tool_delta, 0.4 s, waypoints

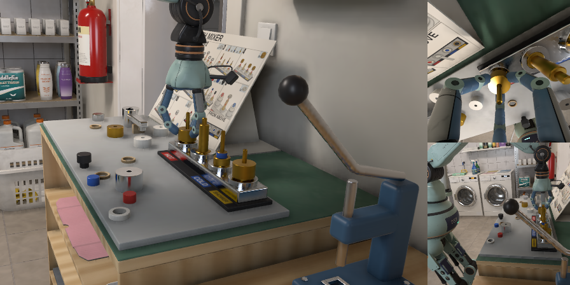R -44 249 935, 0 100 0, -51 0 -86, 33, tips 0 -24 144, 23 11 145, -19 14 144. Base. Camera 325, 1 28 96, 100 -5 0

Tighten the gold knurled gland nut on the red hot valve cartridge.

R501500498500500514486t501527484i458490473m527471476 B500500500
